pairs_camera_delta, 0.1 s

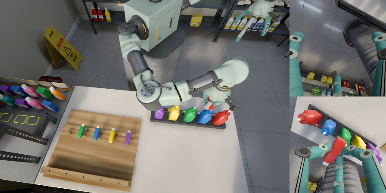R 301 31 662, 7 49 87, -99 -8 12, 17, tips 0 -22 146, 9 10 143, -10 10 142. L 499 -325 701, 1 48 88, -69 64 -34, 142, tips 0 82 147, 71 -41 147, -71 -41 147. Base. Camera 879, -1 -48 -88

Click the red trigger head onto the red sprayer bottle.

R: position x=+86 y=-2 z=+2 rotation rx=-0.4 ry=+0.5 rz=-0.7 grip=-15 thumb thumb_x=+0 thumb_y=+19 thumb_z=-8 index index_x=-7 index_y=-15 index_z=-7 middle middle_x=+6 middle_y=-12 middle_z=-5 | L: position x=+0 y=+0 z=+0 rotation rx=-0.1 ry=+0.0 rz=+0.0 | base forward=+0 left=+0 turn_left=+0.0
